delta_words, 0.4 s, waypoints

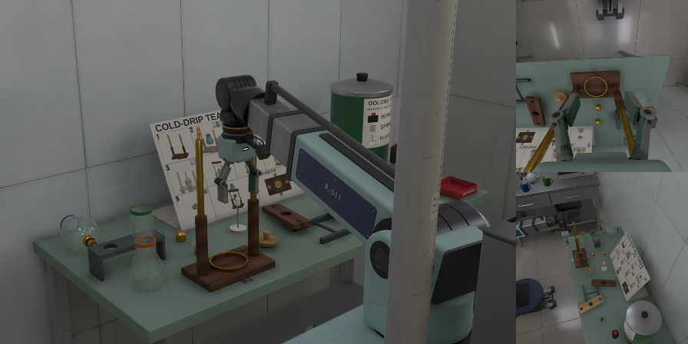R -43 560 1447, 1 100 0, -77 0 -64, 73. Base. Camera 791, 0 33 94, 100 0 0

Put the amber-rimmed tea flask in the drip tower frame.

R left 97 down 35 near 46 tipaway 0 close 4 B500500500
